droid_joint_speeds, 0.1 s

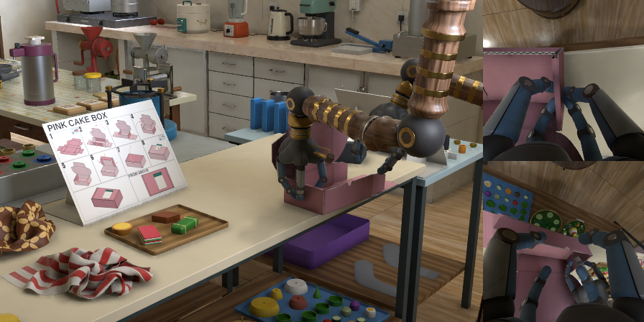R joints 1 -21 -18 124 9 -84 -55, 426 -30 134, 25 33 -91, 29 87 40, 92, tips 0 -58 179, 53 0 179, 0 53 179, -53 0 179. L joints -12 2 2 95 5 -92 -39, 560 130 45, 6 -9 -99, -65 75 -11, 17, tips 0 11 177, 27 0 176, 1 -25 176, -10 0 177. Torso joints 588. Base. Camera -624 1669 734, 65 -70 -29, -74 -68 0

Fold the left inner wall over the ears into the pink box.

[-0.06, -0.10, -0.50, -0.15, -0.54, 0.54, 0.02, 0.52, 0.000, 0.017, -0.009, 0.000, 0.000, 0.000, 0.000, 0.000, 0.000, 0.000, 0.000, 0.000, 0.00, 0.00, 0.00, 0.02, 0.00, -0.02, 0.00, 0.99, 0.000, 0.000, 0.000, 0.000, 0.000, 0.000, 0.000, 0.000, 0.000, 0.000, 0.000, 0.000, -0.010, 0.000, 0.000, 0.00]
